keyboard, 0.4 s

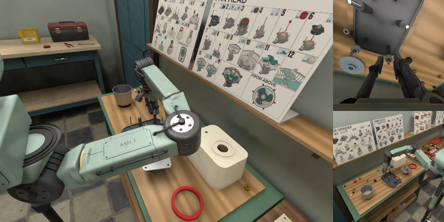R -47 493 696, 14 98 16, -75 -1 67, 26. Base. Camera 615, 2 58 81, 100 -3 0

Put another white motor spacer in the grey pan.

> d11 r7 w44
